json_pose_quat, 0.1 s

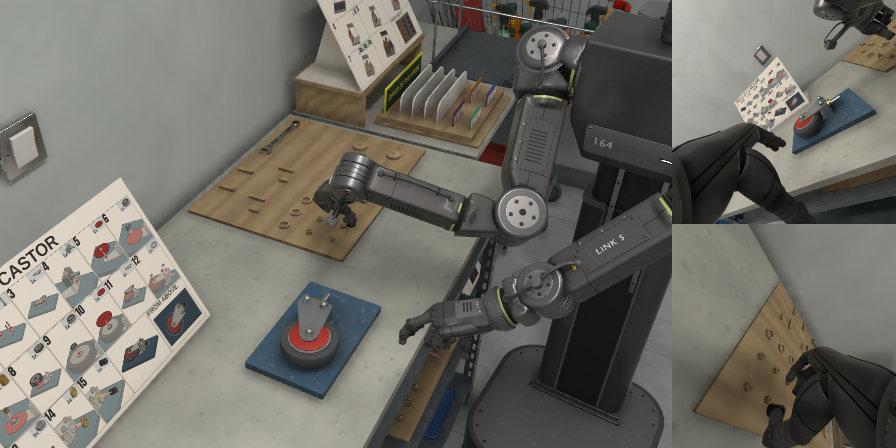R 345 -490 67, -38 9 -92, -17 -98 -2, 24, tips 13 14 91, 13 64 92, 5 37 62, -9 33 55, -18 33 50. L 590 -148 117, 13 -26 -96, -43 85 -29, 81, tips 13 10 103, 20 -86 105, 5 -90 106, -8 -34 55, -18 -33 50. Base. Camera 1311 147 938, -66 -44 -61, -55 83 0
{"right": {"position": [0.345, -0.490, 0.067], "rotation": [0.028, -0.976, 0.083, 0.198], "gripper": 0.024, "thumb": [0.013, 0.014, 0.091], "index": [0.013, 0.064, 0.092], "middle": [0.005, 0.037, 0.062], "ring": [-0.009, 0.033, 0.055], "little": [-0.018, 0.033, 0.050]}, "left": {"position": [0.590, -0.148, 0.117], "rotation": [0.035, -0.231, 0.962, -0.143], "gripper": 0.081, "thumb": [0.013, 0.010, 0.103], "index": [0.020, -0.086, 0.105], "middle": [0.005, -0.090, 0.106], "ring": [-0.008, -0.034, 0.055], "little": [-0.018, -0.033, 0.050]}, "base": [0.000, 0.000, 0.000]}

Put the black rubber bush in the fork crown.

{"right": {"position": [0.301, -0.494, 0.061], "rotation": [0.028, -0.958, 0.106, 0.266]}, "left": {"position": [0.591, -0.148, 0.116], "gripper": 0.080, "index": [0.020, -0.089, 0.104]}}
